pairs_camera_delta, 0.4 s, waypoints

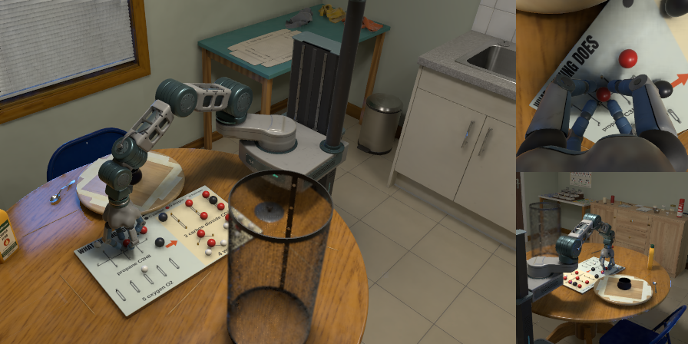R -418 217 1494, -5 80 60, 68 47 -57, 35, tips 0 -27 157, 27 0 157, 0 27 157, -27 0 157. Base. Camera 1135, 5 -80 -60

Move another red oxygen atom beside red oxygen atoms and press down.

position x=+0 y=+4 z=+3 grip=-15 thumb thumb_x=+0 thumb_y=+7 thumb_z=+0 index index_x=-7 index_y=+0 index_z=+0 middle middle_x=+0 middle_y=-9 middle_z=+0 ring ring_x=+9 ring_y=+0 ring_z=+0 | base forward=+0 left=+0 turn_left=+0.0
